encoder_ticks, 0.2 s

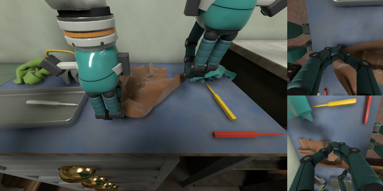R joints 80 51 -69 121 75 -89 -94, 394 -103 934, 17 0 -99, -99 -1 -17, 0, tips 0 -15 144, 12 -1 146, -12 2 146. L joints 111 38 -115 118 91 -49 -84, 336 64 862, 0 0 -100, 100 0 0, 0, tips 0 18 144, 12 1 145, -12 4 145. Torso joints 487. Base. Head 0 43. Camera 191 0 1049, 73 0 -68, 0 -100 0
2960,2628,1259,3422,2905,1039,973,0,0,-15,144,12,-1,146,-12,2,146,3307,2483,738,3386,3083,1486,1091,0,0,18,144,12,1,145,-12,4,145,487,0,0,2048,2050,2537

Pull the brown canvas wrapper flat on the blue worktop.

2959,2628,1259,3422,2904,1040,973,0,0,2,136,12,-16,138,-12,-13,138,3312,2489,743,3388,3094,1481,1082,0,0,1,137,12,13,139,-12,16,138,487,0,0,2048,2050,2536
